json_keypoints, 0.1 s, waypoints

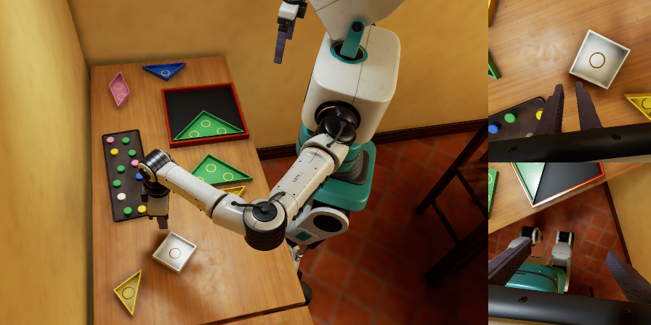R 266 -149 318, 0 0 -100, 0 -100 0, 128. L 426 452 83, 0 0 -100, -36 93 0, 20. Base. Camera 112 950 1096, 13 -61 -79, -95 -31 8
{"right": {"points": [266.0, -148.9, 437.7, 266.0, -74.8, 317.8, 265.9, -222.8, 317.6]}, "left": {"points": [425.9, 452.9, 203.1, 418.6, 471.2, 83.0, 433.1, 433.7, 83.2]}, "base": [0.0, 0.0, 0.000]}

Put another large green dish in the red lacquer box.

{"right": {"points": [266.3, -148.6, 437.8, 266.3, -74.5, 317.9, 266.2, -222.5, 317.8]}, "left": {"points": [424.4, 498.1, 199.1, 411.0, 513.7, 79.2, 437.7, 483.7, 79.1]}, "base": [0.3, -0.1, -0.001]}
